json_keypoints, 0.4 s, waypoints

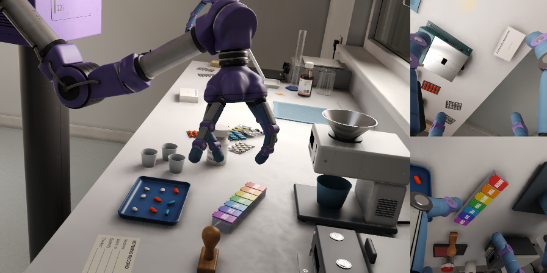R 736 -361 112, 23 -22 -95, 91 -30 29, 78, tips 0 -49 179, 146 0 157, 0 48 179, -146 0 157. L 444 406 231, 0 0 -100, 0 -100 0, 195, tips 0 110 179, 110 0 179, 0 -110 179, -110 0 179. Camera 901 -1203 478, -26 90 -36, 95 31 9
{"right": {"points": [707.9, -334.3, 225.7, 691.4, -346.4, 97.6, 780.7, -375.4, 126.5], "thumb": [0.0, -49.4, 178.8], "index": [145.8, 0.0, 157.3], "middle": [0.0, 48.5, 178.7], "ring": [-145.9, 0.0, 157.3]}, "left": {"points": [444.0, 405.5, 350.7, 443.9, 298.2, 230.3, 443.9, 513.6, 231.0], "thumb": [0.0, 109.8, 178.8], "index": [109.9, 0.0, 178.8], "middle": [0.0, -109.9, 178.8], "ring": [-109.9, 0.0, 178.8]}}

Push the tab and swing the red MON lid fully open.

{"right": {"points": [739.4, -290.9, 216.3, 696.2, -296.7, 94.2, 787.7, -330.6, 102.8], "index": [146.7, 0.0, 157.4], "middle": [0.0, 48.8, 178.8], "ring": [-146.7, 0.0, 157.4]}, "left": {"points": [444.1, 405.7, 350.7, 444.2, 298.0, 230.7, 444.1, 513.4, 230.8]}}
